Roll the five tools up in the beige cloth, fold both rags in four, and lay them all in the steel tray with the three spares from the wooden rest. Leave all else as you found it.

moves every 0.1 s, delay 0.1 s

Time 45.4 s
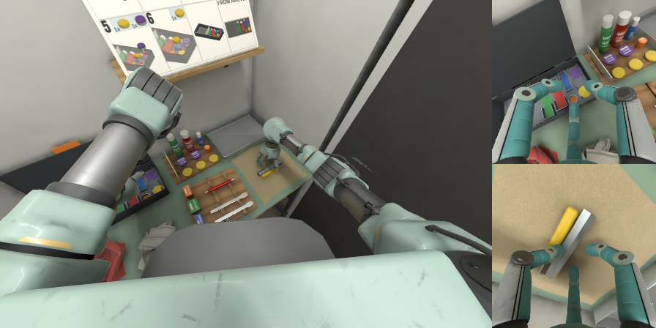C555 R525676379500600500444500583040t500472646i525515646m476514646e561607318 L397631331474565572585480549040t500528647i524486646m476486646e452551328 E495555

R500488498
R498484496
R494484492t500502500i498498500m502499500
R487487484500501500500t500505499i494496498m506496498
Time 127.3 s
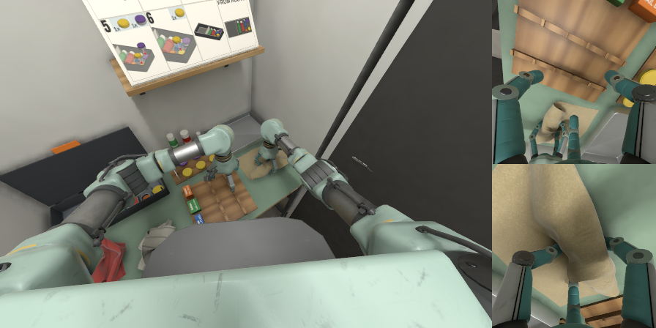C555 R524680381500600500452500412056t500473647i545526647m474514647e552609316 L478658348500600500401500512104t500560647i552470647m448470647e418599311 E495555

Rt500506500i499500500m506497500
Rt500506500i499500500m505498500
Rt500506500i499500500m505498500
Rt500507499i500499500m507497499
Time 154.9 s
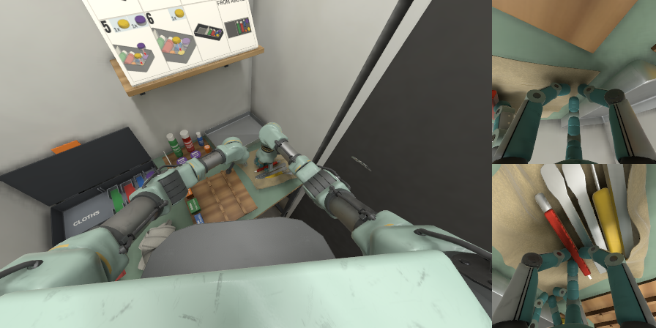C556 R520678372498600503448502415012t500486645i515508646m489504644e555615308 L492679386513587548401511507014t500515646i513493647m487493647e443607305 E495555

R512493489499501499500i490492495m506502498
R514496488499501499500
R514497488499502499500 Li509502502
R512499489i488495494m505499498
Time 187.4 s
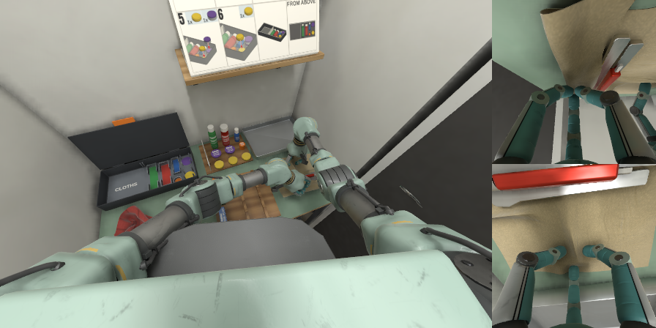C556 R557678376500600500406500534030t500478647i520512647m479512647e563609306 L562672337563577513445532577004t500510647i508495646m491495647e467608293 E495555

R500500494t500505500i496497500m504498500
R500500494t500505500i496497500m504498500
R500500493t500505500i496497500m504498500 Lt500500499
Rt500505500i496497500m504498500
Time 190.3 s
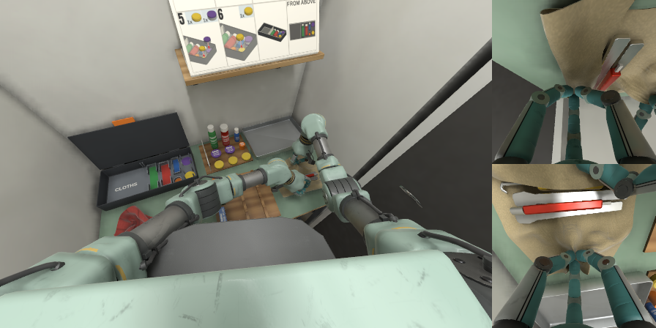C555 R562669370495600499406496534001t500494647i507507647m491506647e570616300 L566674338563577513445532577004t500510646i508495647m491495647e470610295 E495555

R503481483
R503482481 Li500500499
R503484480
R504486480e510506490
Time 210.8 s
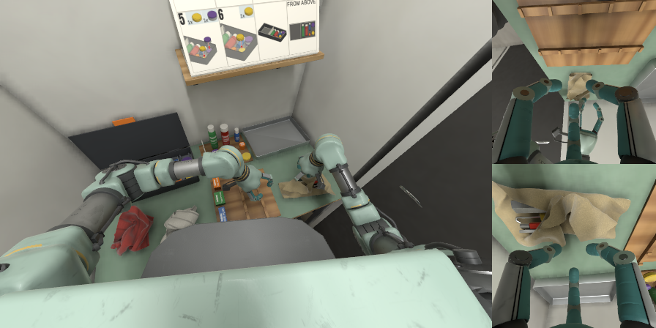C556 R559660349496598518405490530045t500470647i526515647m473515647e586624276 L512648324549587511439525575044t500530647i526485647m474485647e416599300 E495555

hold
hold
hold
hold
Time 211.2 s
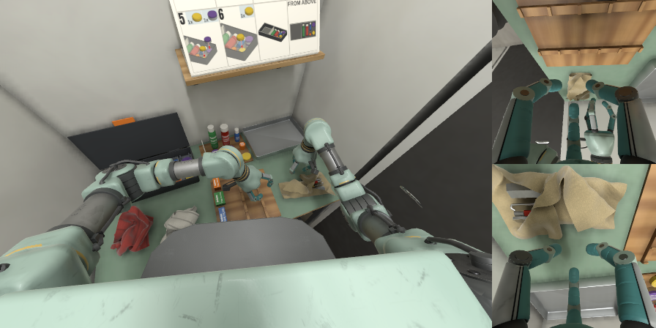C556 R556660355499600505405498531045t500470647i526515647m473515647e581619287 L513648323549587511439525575044t500530647i526485647m474485647e416599299 E495555

R500498499
R499499499497500499500
R498501499491501498500
R497502499485501497500e493482527
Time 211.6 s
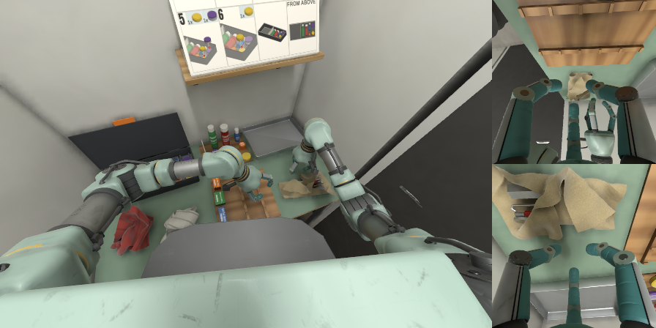C556 R556660355499600504405498531045t500470647i526515647m473515647e580619288 L512648323549587511439525575044t500530647i526485647m474485647e416599300 E495555

R497503499482502497500e495475533
R498503498481502496500e495471535
R499503498480502496500e491469535
R499503497480502496500e485469535
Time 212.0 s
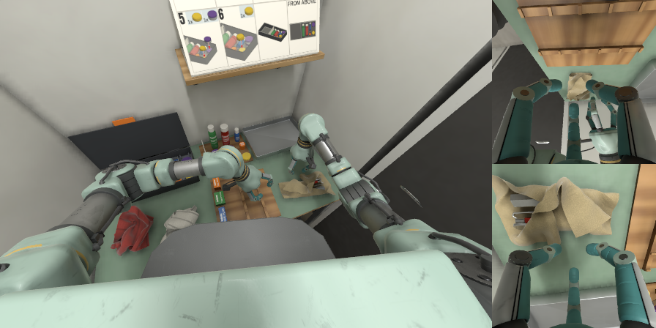C556 R555662354502599486405507532045t500470647i526515647m473515647e579612297 L513648323549587511439525575044t500530647i526485647m474485647e416599300 E495555

R499503498480502496500
R499503498481502496500
R498503498481502496500
R498502497484501497500
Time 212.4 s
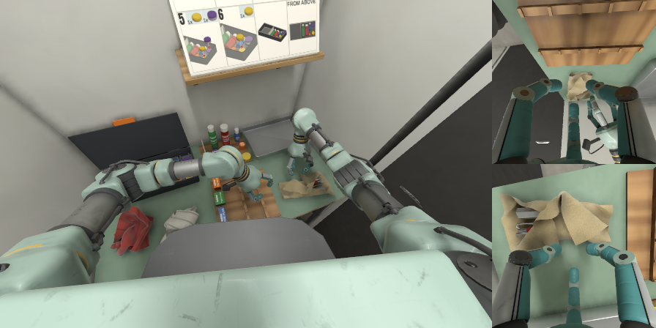C556 R555664354506593464407518531045t500470647i526515647m473515647e573603307 L513648323549587511439525575044t500530647i526485647m474485647e416599300 E495555

hold
hold
hold
hold
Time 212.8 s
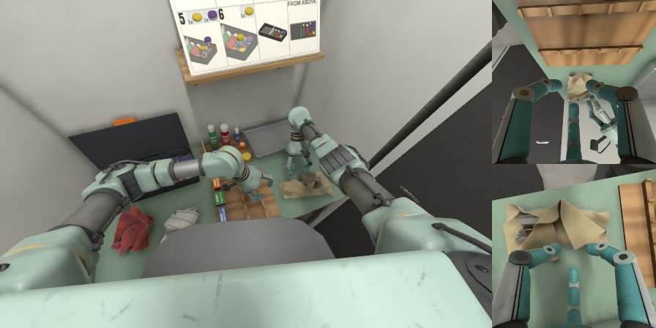C556 R555665353508587451407525528045t500470647i526515647m473515647e563598314 L513648323549587511439525575044t500530647i526485647m474485647e416599299 E495555

hold
hold
hold
R499497496
R499497495
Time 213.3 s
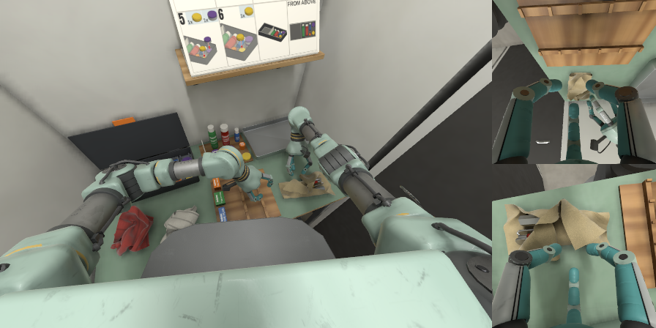C556 R555665353508587451407525528045t500470647i526515647m473515647e563598314 L513648323549587511439525575044t500530647i526485647m474485647e416599300 E495555

hold
hold
hold
hold
R499503494500503500500
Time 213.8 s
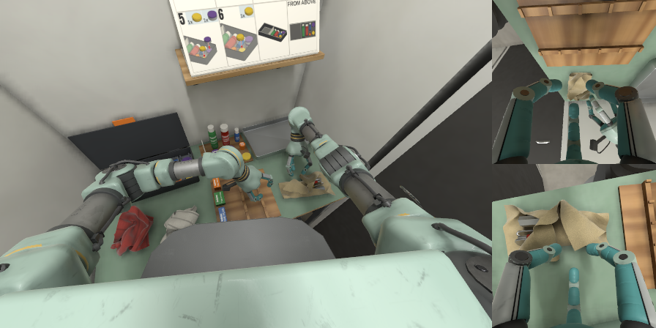C556 R555665353508587451407525528045t500470647i526515647m473515647e564598313 L513648323549587511439525575044t500530647i526485647m474485647e416599300 E495555

R499509492500506500500
R499513490500508500500
R499514490500508500500
R499513489500508500500
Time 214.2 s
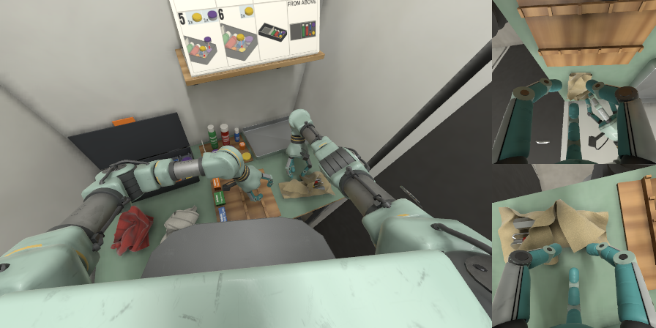C556 R555667351506587450409525533045t500470647i526515647m473515647e564599312 L513648323549587511439525575044t500530647i526485647m474485647e416599300 E495555

R499512489500508500500
R499509488
R499506487
R499502486
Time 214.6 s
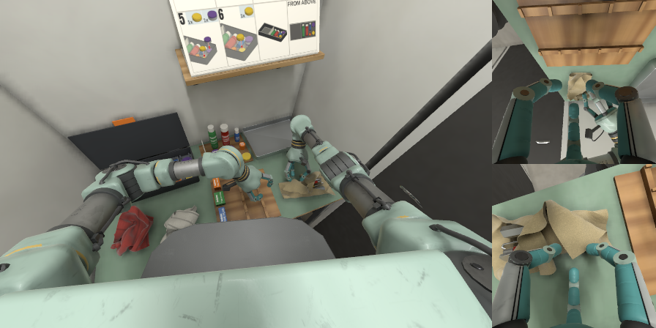C556 R555672349502587450412525541045t500470647i526515647m473515647e565602311 L513648323549587511439525575044t500530647i526485647m474485647e416599300 E495555

R500500485
R500499485
R500499486
R499499489
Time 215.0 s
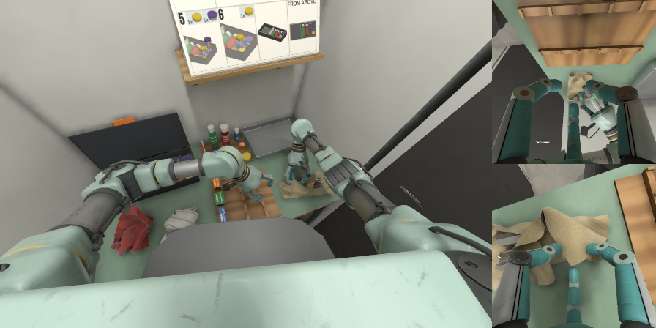C556 R555673345501587450412525541045t500470647i526515647m473515647e569606307 L513648323549587511439525575044t500530647i526485647m474485647e416599300 E495555

hold
hold
hold
hold
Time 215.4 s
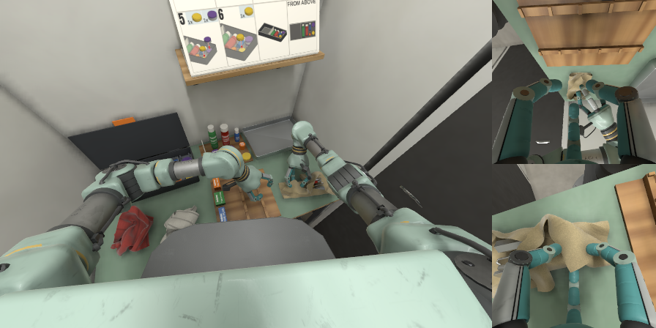C556 R554674343501587450412525541045t500470647i526515647m473515647e571607305 L513648323549587511439525575044t500530647i526485647m474485647e416599300 E495555

hold
hold
R500498500
hold
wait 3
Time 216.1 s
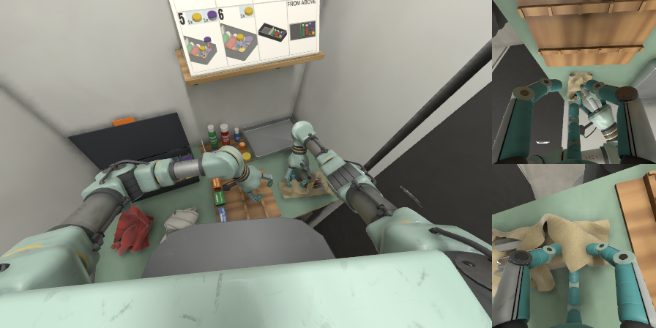C556 R555674343501587450412525541045t500470647i526515647m473515647e570607305 L513648323549587511439525575044t500530647i526485647m474485647e416599300 E495555

R499497499t500505500i496497500m504498500
R499496500
R499496501i496498500m504498500
R499496501t500504499i494497498m506497498
R499496501t500513495i484491492m516491493
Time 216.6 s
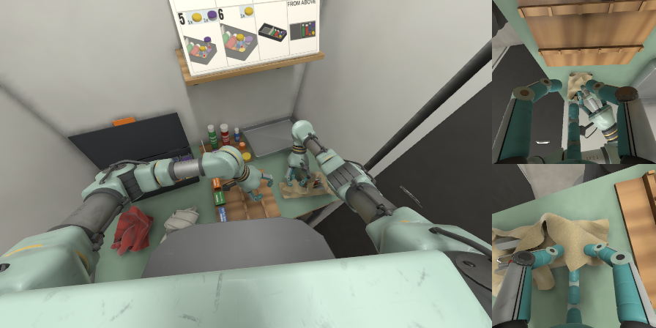C556 R554674344501587450412525541036t500474647i522513647m477513647e570606306 L513648323549587511439525575044t500530647i526485647m474485647e416599300 E495555

R500496501t500520491i475486486m524486487
R500496501t500519491i477487486m523486487
Rt500513494i485491491m515491491
R499496500i488494494
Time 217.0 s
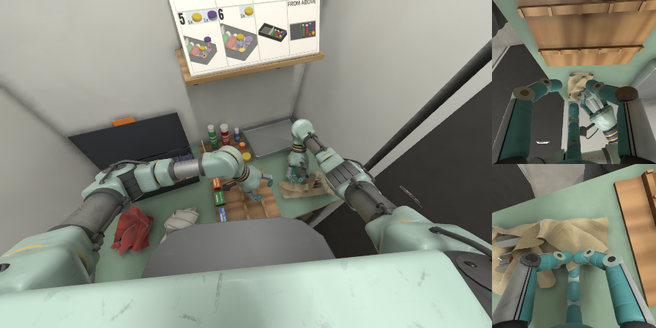C556 R555673345501587450412525541001t500490640i506502639m492503639e569606307 L513648323549587511439525575044t500530647i526485647m474485647e416599300 E495555

R499497500m513494493
R499497500t500510496i487494493
R499497500t500511495i486494492m515493492
R499497500t500512494i485493491m516493491
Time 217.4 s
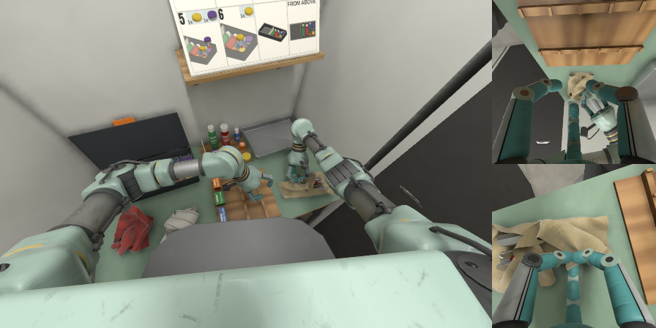C556 R555673345501587450412525541000t500490642i506502640m492503640e569605307 L513648323549587511439525575044t500530647i526485647m474485647e416599300 E495555

R499497500t500512494
R500497500t500513493i484492489m517492489
hold
Ri483492489
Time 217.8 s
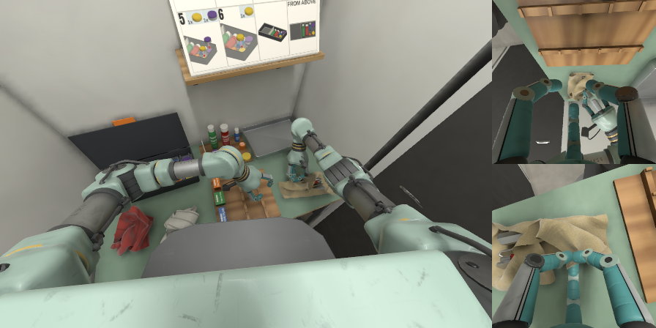C556 R554673346501587450412525541000t500491643i506502641m492503642e568604308 L513648323549587511439525575044t500530647i526485647m474485647e416599300 E495555

hold
Rt500513493
R499498498m518491488
hold
Rt500513492i483491488m519490487
Rt500514492
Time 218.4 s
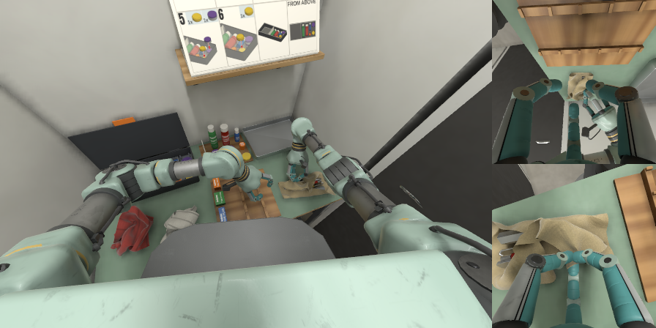C556 R554673347501587450412525541000t500492643i506502642m492503643e567604308 L513648323549587511439525575044t500530647i526485647m474485647e416599300 E495555

hold
hold
hold
Ri482491487
R500497497
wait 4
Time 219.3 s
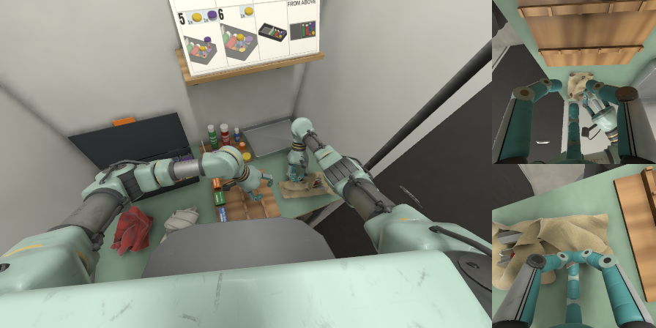C556 R555673346501587450412525541000t500492643i505502642m492503643e568604308 L513648323549587511439525575044t500530647i526485647m474485647e416599300 E495555

hold
R497492494504499500500
R494487490507498500500e524508487
R493484486509497500500e533507484
R492482484510496501500e533504486
